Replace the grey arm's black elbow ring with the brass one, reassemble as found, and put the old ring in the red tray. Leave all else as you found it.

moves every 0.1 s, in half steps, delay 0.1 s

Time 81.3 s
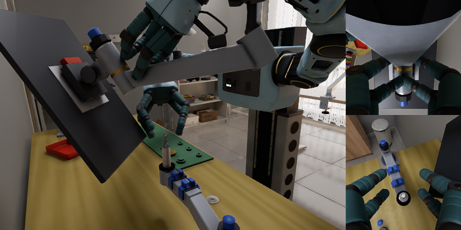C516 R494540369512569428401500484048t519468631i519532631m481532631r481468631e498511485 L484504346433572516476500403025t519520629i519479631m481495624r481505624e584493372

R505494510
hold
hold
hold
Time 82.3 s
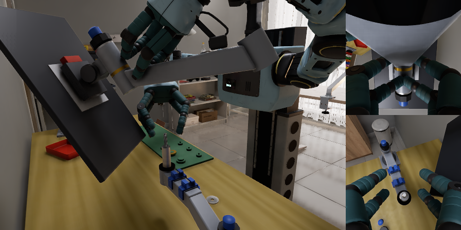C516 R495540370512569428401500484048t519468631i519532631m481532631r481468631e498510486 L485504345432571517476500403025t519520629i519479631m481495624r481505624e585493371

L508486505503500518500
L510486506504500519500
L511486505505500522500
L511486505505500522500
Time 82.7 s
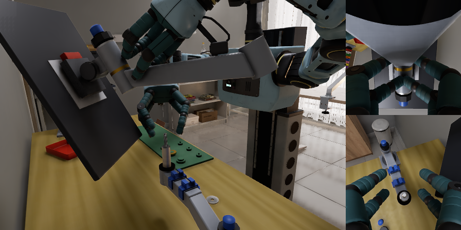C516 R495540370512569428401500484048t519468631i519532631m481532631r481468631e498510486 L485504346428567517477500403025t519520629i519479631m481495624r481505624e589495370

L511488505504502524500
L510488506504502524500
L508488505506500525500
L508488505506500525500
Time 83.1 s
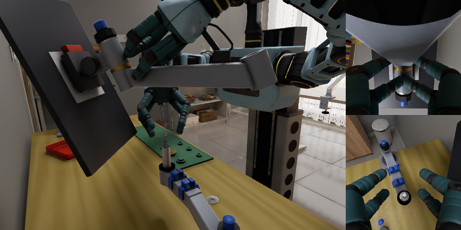C516 R495540370512569428401500484048t519468631i519532631m481532631r481468631e498510486 L485504345422559519476499403025t519520629i519479631m481495624r481505624e594498368

L511488505506500525500
L511488505504500524500
L510488506504500524500
L510488506504500524500
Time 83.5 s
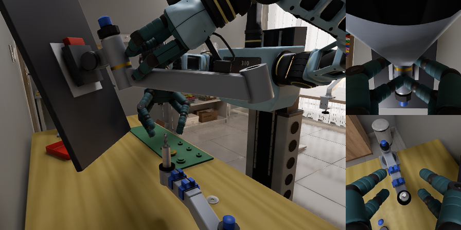C516 R495540370512569428401500484048t519468631i519532631m481532631r481468631e498510486 L486504345416550520476499403025t520520629i519479631m481495624r481505624e598502366

L508490505505500522500
L508488505507500523500
L508488505505500522500
L510488506505500522500
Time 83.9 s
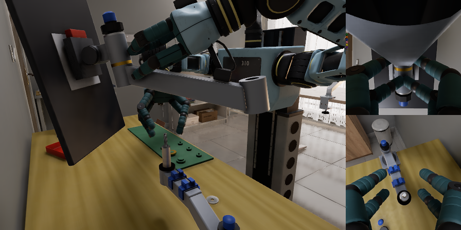C516 R495540370512569428401500484048t519468631i519532631m481532631r481468631e498510486 L486504345411541521477499403025t520520629i519479631m481495624r481505624e602505365

L508488505503500521500
L508488505504500519500
L508488505504500517500
L507490507502500515500
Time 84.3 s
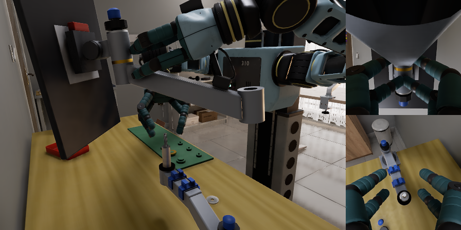C516 R495540370512569428401500484048t519468631i519532631m481532631r481468631e498510486 L487503345408533521477499403025t520520629i519479631m481495624r481505624e605507365

hold
L506490506501500510500
hold
hold
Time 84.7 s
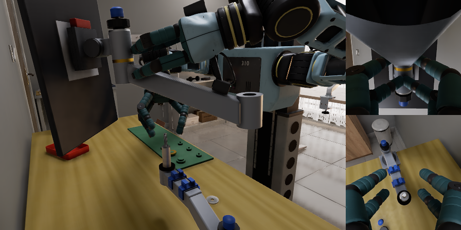C516 R495540370512569428401500484048t519468631i519532631m481532631r481468631e498510486 L487503345407529522477499403025t520520629i519479631m481495624r481505624e606509364

L505488508
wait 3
L505488508
L505486510500500507500
L504484512
hold
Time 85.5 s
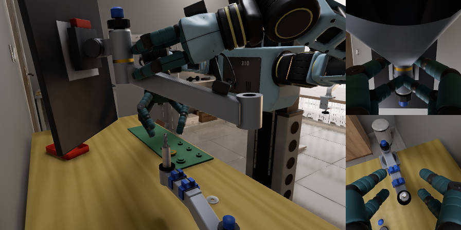C516 R495540370512569428401500484048t519468631i519532631m481532631r481468631e498510486 L487504345407529522477499403025t520520629i519479631m481495624r481505624e606509364

hold
hold
hold
R503510507497500501500
R503524507
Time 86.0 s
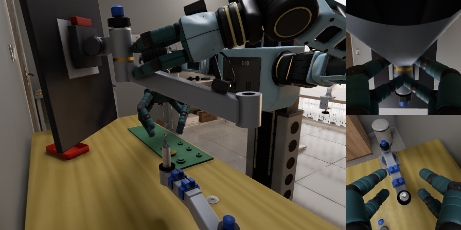C516 R495540370512569428401500484048t519468631i519532631m481532631r481468631e498510486 L487503346407528522477499403025t520520629i519479631m481495624r481505624e606509364

R503546507
R503564507
R503574507
R503576507
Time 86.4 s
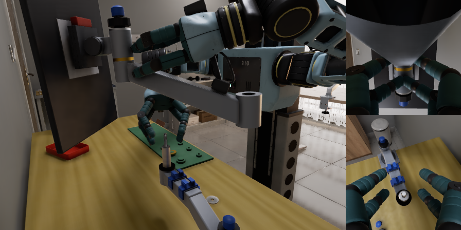C516 R494546369511568428401500484048t519468631i519532631m481532631r481468631e497514487 L487503346407528522477499403025t520520629i519479631m481495624r481505624e606509364

R503566507
R503552507
R505538508e506516499
R505526508
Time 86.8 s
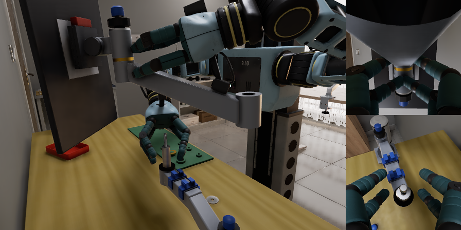C516 R494557369512568428401500484048t519468631i519532631m481532631r481468631e496520487 L487503346407528522477499403025t520520629i519479631m481495624r481505624e606509364

hold
hold
R503500507
Rt500505500i500495500m500495500r500505500
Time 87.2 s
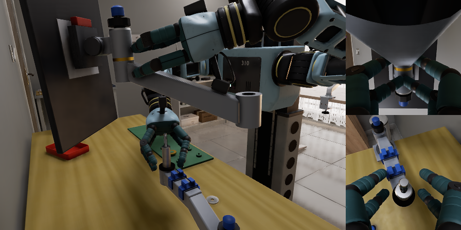C516 R494561369511568428401500484048t519468631i519532631m481532631r481468631e496521487 L487503346407528522477499403025t520520629i519479631m481495624r481505624e606509364

hold
Rt500505500
Rt500505500i500496500m500496500r500504500
Rt500502500i500498500m500498500r500502500
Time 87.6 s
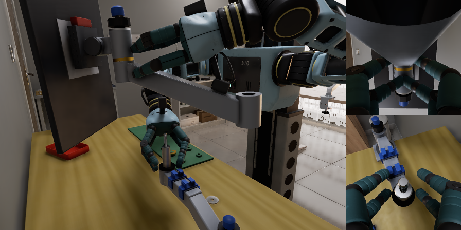C516 R494562369511568428401500484040t519472631i519528631m481528631r481472631e496521487 L487503346407528522477499403025t520520629i519479631m481495624r481505624e606509364

Rt500505499i500492499m500492499r500508499
Rt500508498i500487497m500486497r500514497
Rt500510497i500485495m500484495r500517495
Rt500497501i500503501m500499500r500501500
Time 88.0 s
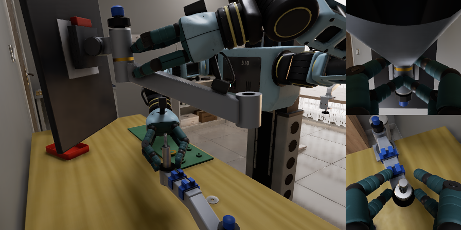C516 R494561369511568428401500484026t519478630i519521630m481525631r481475631e497521487 L487503346407528522477499403025t520520629i519479631m481495624r481505624e606509364

Rt500494502
Rm500499501
Rr500502500
Rm500497500
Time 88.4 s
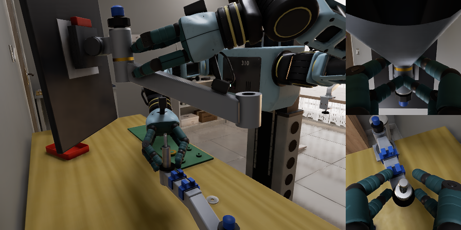C516 R494561369511568428401500484029t519477631i519522630m481526631r481474631e496521487 L487503346407528522477499403025t520520629i519479631m481495624r481505624e606509364

Rr500503500
hold
Rm500496499
Rr500504500
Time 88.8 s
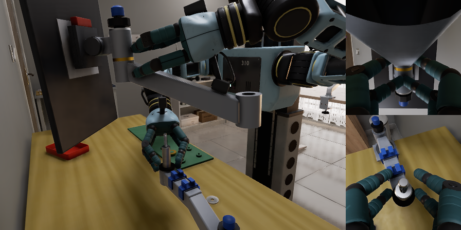C516 R494561369511568428401500484031t519476631i519523631m481526632r481474631e496521487 L487503346407528522477499403025t520520629i519479631m481495624r481505624e606509364

hold
R503492507m500496499
R503488507r500505499
R503478507m500495499
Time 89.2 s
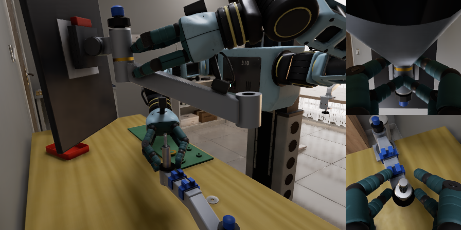C516 R494561369511568428401500484031t519476631i519523631m481525631r481475632e496521487 L487503346407528522477499403025t520520629i519479631m481495624r481505624e606509364

R505470508
R505458508
R505450508
R503442507r500506498
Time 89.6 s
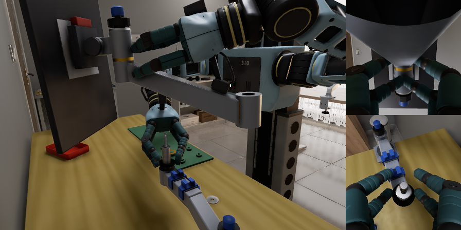C516 R494558370511568428401500484031t519476631i519523631m481525631r481475632e496519487 L487503346407528522477499403025t520520629i519479631m481495624r481505624e606509364

R503440507m500494499
R503438507
R505438508
R505438508r500506498
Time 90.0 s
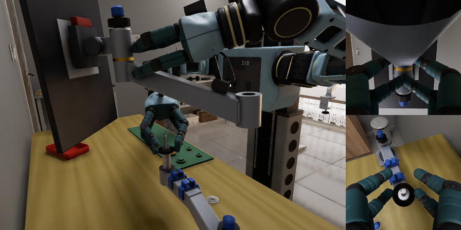C516 R494549370511568428401500484031t519476631i519523631m481525631r481475631e496515487 L487503346407528522477499403025t520520629i519479631m481495624r481505624e606509364

R504440509m500493498
R504448509
R505458508r500507499
R505472508m500493498
